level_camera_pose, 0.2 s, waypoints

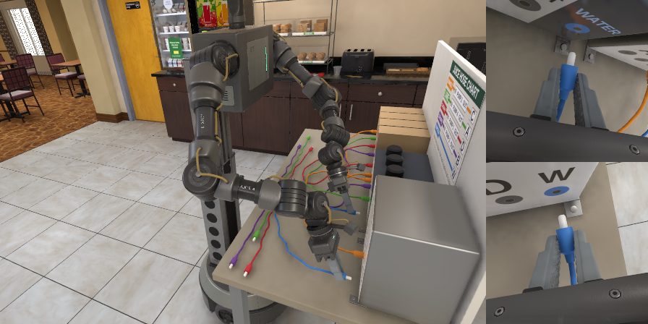R 221 655 545, 34 88 -34, -40 -19 -90, 17. L 339 653 814, 23 77 -60, -35 -51 -78, 17. Base. Camera 715, -3 47 88, 100 7 0
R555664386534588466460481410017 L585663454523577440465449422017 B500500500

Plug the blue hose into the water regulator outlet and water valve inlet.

R559663385535587465460480410000 L588663452521577440465448422000
